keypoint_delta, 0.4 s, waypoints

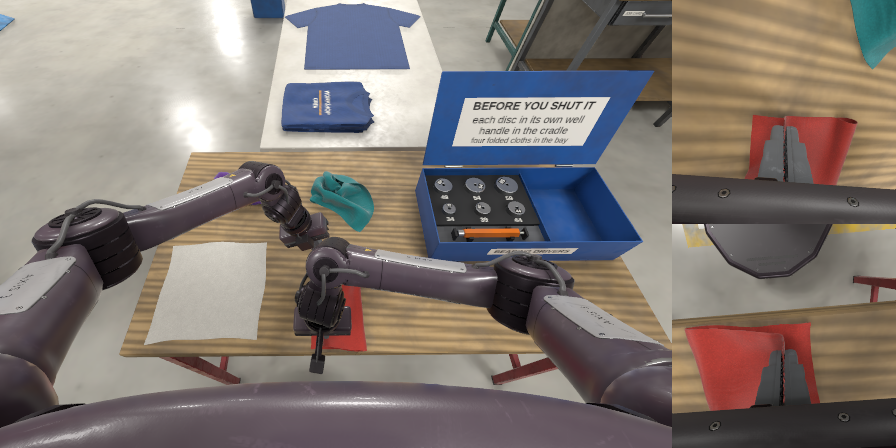R -28 713 180, -2 100 2, -100 -2 -1, 2. L -43 714 397, 35 94 0, 93 -35 8, 1. Base. Head 0 56. Camera 749, 0 83 55, 100 0 0

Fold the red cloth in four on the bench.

R474515500521497496512501496 L483515497496502500505499501 B500500500
